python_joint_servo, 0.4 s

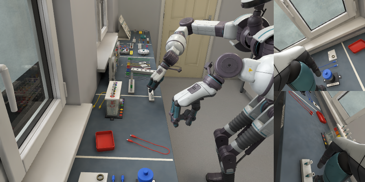R joints 108 47 -109 120 35 -44 36, 650 -58 74, 28 -12 -95, 55 84 6, 10, tips 21 36 153, 23 80 155, 8 54 93. L joints 107 105 -77 120 70 -65 42, 525 626 308, 0 1 -100, -93 -38 0, 15, tips 22 -34 153, 23 -83 155, 9 -54 93. Torso joints 472. Base. Camera 643 1279 777, 8 -88 -48, -99 -11 4
right.servo_j([1.879, 0.821, -1.895, 2.102, 0.603, -0.767, 0.634])
right.gripper.move(0.010)
right.move_thumb(0.021, 0.036, 0.153)
right.move_index(0.023, 0.080, 0.155)
right.move_middle(0.008, 0.054, 0.093)
left.servo_j([1.861, 1.831, -1.350, 2.094, 1.226, -1.136, 0.735])
left.gripper.move(0.015)
left.move_thumb(0.022, -0.034, 0.153)
left.move_index(0.023, -0.083, 0.155)
left.move_middle(0.009, -0.054, 0.093)
torso.move(0.472)
base.move(0.000, 0.000, 0.000)

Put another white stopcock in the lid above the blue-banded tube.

right.servo_j([1.853, 0.822, -1.897, 2.086, 0.573, -0.742, 0.624])
right.move_index(0.023, 0.081, 0.155)
right.move_middle(0.008, 0.054, 0.092)
left.gripper.move(0.014)
left.move_thumb(0.021, -0.033, 0.153)
